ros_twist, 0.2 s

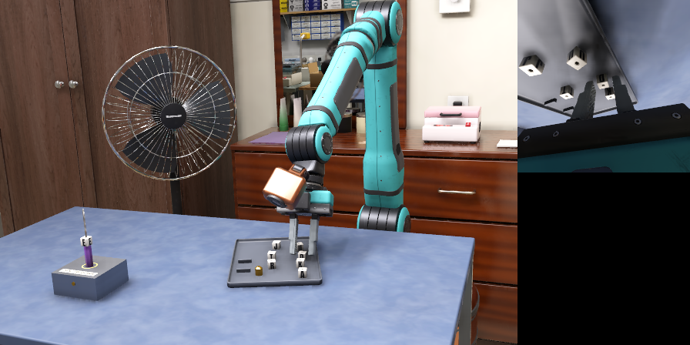R 615 -301 26, 42 -14 -90, 32 95 0, 28. Base. Camera 1814 -417 470, -97 3 -22, 4 100 -5

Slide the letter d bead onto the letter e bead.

twist: {linear: {x: 0.000, y: 0.000, z: -0.004}, angular: {x: 0.00, y: 0.00, z: 0.00}}
gripper: {position: 0.028}
cmd_vel: {linear: {x: 0.000, y: 0.000}, angular: {z: 0.00}}
